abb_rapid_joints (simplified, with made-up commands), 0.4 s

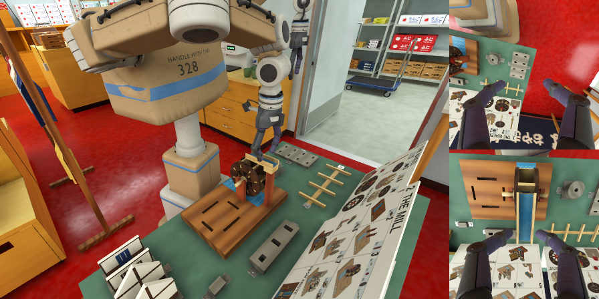R joints 106 3 -111 94 -69 15 106, 366 -80 233, -2 1 -100, 26 96 1, 39, tips 0 -27 146, 0 28 146. L joints 140 44 -125 124 -73 30 74, 320 310 362, 0 0 -100, 0 100 0, 66, tips 0 42 146, 0 -41 146. Torso joints 618. Base. Camera 544 -589 597, -44 71 -55, 86 51 -4
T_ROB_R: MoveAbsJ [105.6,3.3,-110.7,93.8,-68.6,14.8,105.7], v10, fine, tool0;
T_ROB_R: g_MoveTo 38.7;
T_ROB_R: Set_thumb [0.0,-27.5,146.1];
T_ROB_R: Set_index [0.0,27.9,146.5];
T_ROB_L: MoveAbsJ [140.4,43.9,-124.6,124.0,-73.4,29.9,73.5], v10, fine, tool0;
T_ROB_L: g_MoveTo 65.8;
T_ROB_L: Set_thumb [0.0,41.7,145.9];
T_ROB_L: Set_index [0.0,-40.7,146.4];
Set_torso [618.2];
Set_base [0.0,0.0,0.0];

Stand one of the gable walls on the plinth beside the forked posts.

T_ROB_R: MoveAbsJ [109.4,11.1,-113.0,96.3,-68.7,17.7,99.7], v150, fine, tool0;
T_ROB_R: g_MoveTo 18.9;
T_ROB_R: Set_thumb [0.0,-17.0,144.8];
T_ROB_R: Set_index [0.0,15.9,145.2];
T_ROB_L: MoveAbsJ [140.3,43.8,-124.5,124.0,-73.4,30.0,73.6], v10, fine, tool0;
T_ROB_L: g_MoveTo 66.4;
T_ROB_L: Set_thumb [0.0,41.6,145.9];
T_ROB_L: Set_index [0.0,-41.0,146.4];
Set_base [0.0,0.2,0.0];
